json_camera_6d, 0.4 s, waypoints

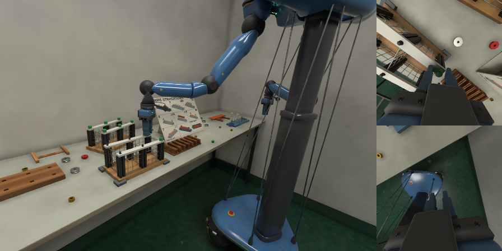R 622 -98 1382, -7 95 30, 83 -12 55, 19. L -209 34 879, -7 95 29, 18 -27 94, 32. Base. Camera 439, 7 -95 -30
{"right": {"position": [0.622, -0.098, 1.382], "rotation": [-0.560, -0.286, 0.778, 0.826, -0.119, 0.551], "gripper": 0.019}, "left": {"position": [-0.209, 0.034, 0.879], "rotation": [-0.981, -0.116, 0.155, 0.181, -0.273, 0.945], "gripper": 0.032}, "base": [0.000, 0.000, 0.000]}

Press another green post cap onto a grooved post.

{"right": {"position": [0.622, -0.098, 1.382], "rotation": [-0.560, -0.286, 0.778, 0.826, -0.119, 0.551], "gripper": 0.019}, "left": {"position": [-0.207, 0.021, 0.876], "rotation": [-0.981, -0.116, 0.155, 0.181, -0.272, 0.945], "gripper": 0.032}, "base": [0.000, 0.000, 0.000]}
